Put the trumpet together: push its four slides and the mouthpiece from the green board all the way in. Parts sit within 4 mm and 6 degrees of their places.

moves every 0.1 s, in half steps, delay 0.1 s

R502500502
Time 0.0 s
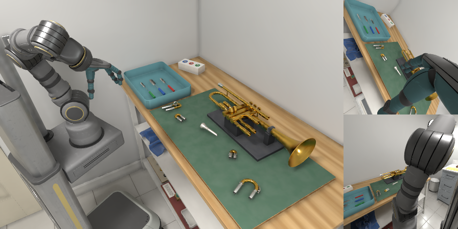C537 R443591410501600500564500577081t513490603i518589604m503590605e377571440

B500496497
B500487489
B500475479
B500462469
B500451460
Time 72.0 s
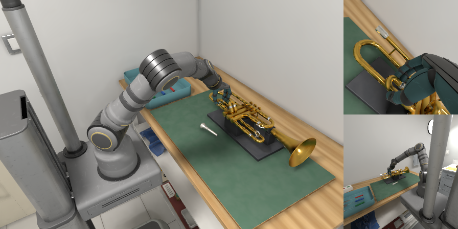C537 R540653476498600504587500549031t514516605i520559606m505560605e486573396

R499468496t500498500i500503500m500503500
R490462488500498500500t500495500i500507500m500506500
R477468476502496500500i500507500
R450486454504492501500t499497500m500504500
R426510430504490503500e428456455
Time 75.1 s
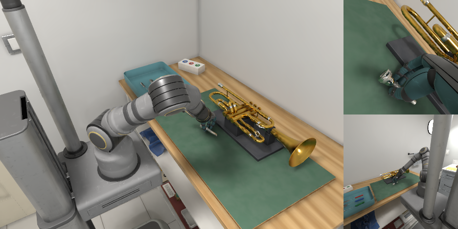C537 R524679462493599508574499568013t513526605i520550606m505552605e491582381

Rt500501500i500498499m500495500
Rt500500499m500495500
Rt500506498i499496499m500499499
Rt501512497i499494499m500498498
Rt501516496i498492498m500496497
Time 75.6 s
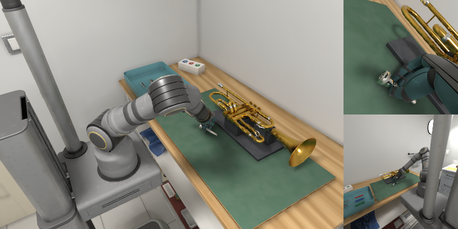C537 R524679462493599508574499568009t513526605i520547606m505548606e491582381

Rm500495497
Ri498492497m499494497
Rt502513496m499494497
Rt503513496
Ri499494498
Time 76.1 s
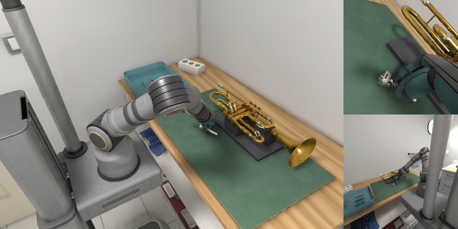C537 R524679462493599508574499568007t512528605i520547606m505549605e491582381

Rt503511497
hold
Rt501512497
Rt501512496
hold
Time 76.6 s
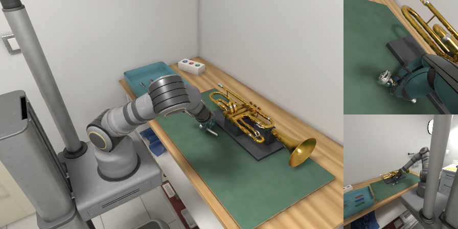C537 R524679462493599508574499568008t513528605i520547606m505549605e491582381

hold
hold
hold
R500486500
R500470502500502500500
R492454513498508500500
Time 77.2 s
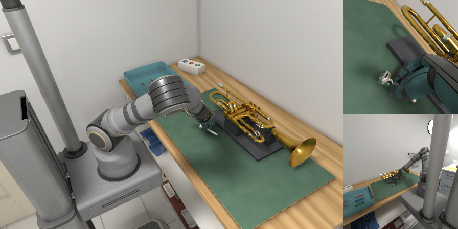C537 R524678462493599508574500568008t513528605i520547606m505549605e490581381

R483446530498516500500
R473442557496524497500
R470444580496528497500
R471448601494530497500
R475452612494530497500
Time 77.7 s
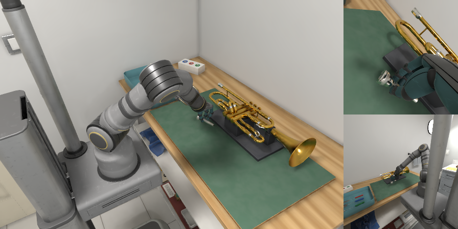C537 R521669468495600507581500559008t513528605i520547606m505549605e487575388

R484456619494528497500
R493460624496526499500
R505464626496524499500e525542603
R515466626496520499500
R525468625498516500500
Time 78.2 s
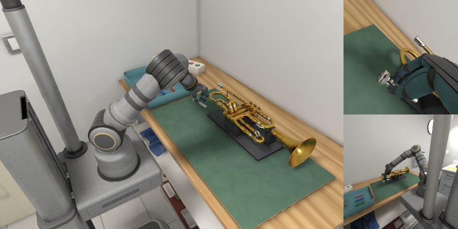C537 R519660492498600504590500543008t513528605i520547606m505549605e490577406

R534470624498510498500
R542472622
R549472617
R553476603
R554480581
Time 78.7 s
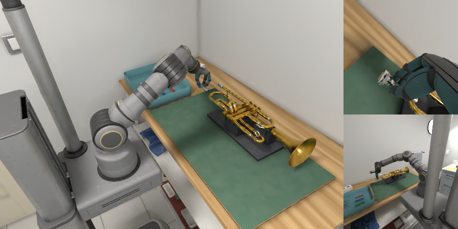C537 R526654519498600503593501536008t513528605i520547606m505548605e490592431

R551484548
R546488515
R538492492
R527496482
R517496484
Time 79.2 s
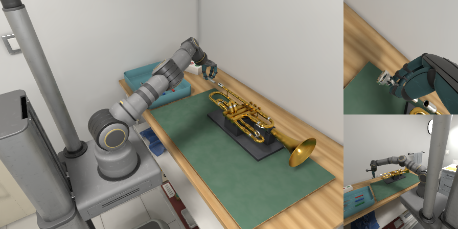C537 R534651526499600503593500536008t513528605i520547606m505548605e489598437

hold
hold
hold
hold
R505498497504500503500e509506491
R507496493508502503500
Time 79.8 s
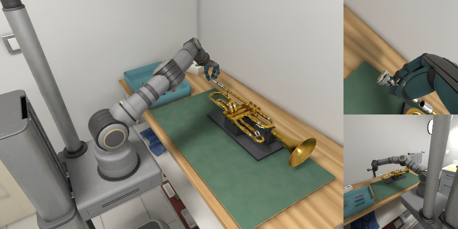C537 R536651524499600503593500536008t513528605i520547606m505548605e490597436

R509498491
R508496489
R506498489502500502500
R506498489
R505498491
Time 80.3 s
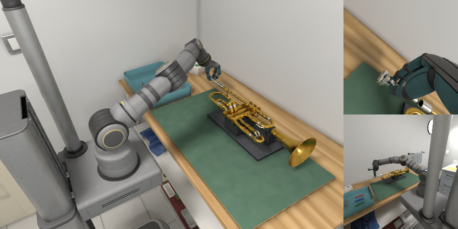C537 R537651523497600507593500536008t513528605i520547606m505548605e492597433

R505498491
R506498489
R506498489
R503498490
R503498492
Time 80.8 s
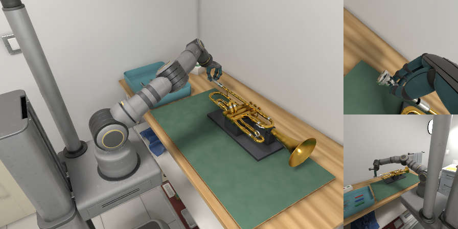C537 R538651521497600507593501536008t513528605i520547606m505548605e492597431

hold
R505498493
R500498498
hold
hold
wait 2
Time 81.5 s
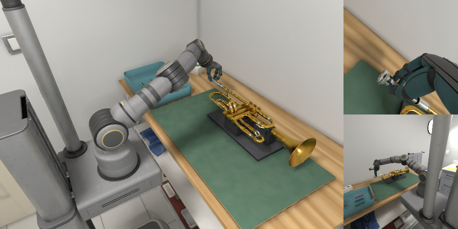C537 R538651521497600507593501536008t513528605i521547606m505548605e492597431

hold
R499498504
R497498510
R494498513
R492498513
R495498509
R495498507
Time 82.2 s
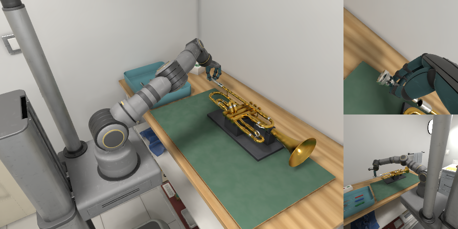C537 R537651523497600507593501536008t513528605i521547606m505548605e492597433

hold
hold
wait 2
R501496496
R501494492504498501500
R502494488
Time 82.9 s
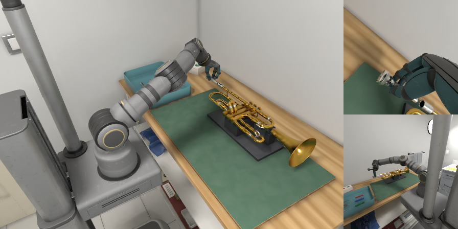C537 R537651524497600507593500536008t513528605i521547606m505548605e491597434

R504494488
R504496488502498500500
R506498489
R506498489
R505498491
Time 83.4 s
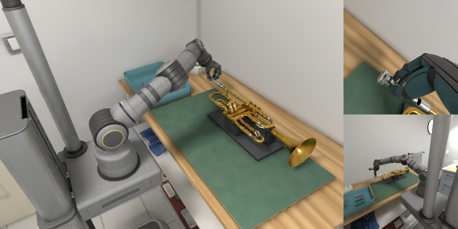C537 R537651522497600508593500537008t513528605i521547606m505548605e492596431

R503498490
R503498490
R503498492
R503498494
R503498494
